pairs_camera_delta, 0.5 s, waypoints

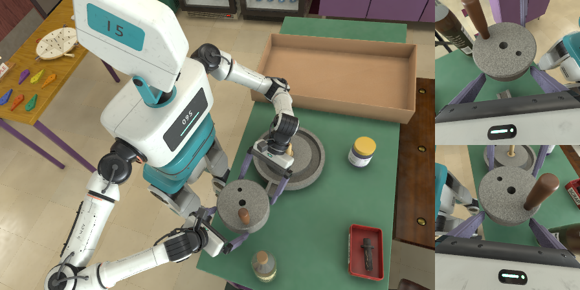R 38 259 970, 54 -1 84, 73 50 -46, 128. L 137 152 1014, -28 83 49, -74 -51 44, 128. Base. Camera 1083, -18 -51 -84

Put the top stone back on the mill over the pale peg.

R: position x=+44 y=-85 z=-11 rotation rx=+2.5 ry=+1.5 rz=-3.0 | L: position x=+23 y=-63 z=-18 rotation rx=-3.8 ry=-1.1 rz=+1.0 | base forward=+0 left=+0 turn_left=+0.0
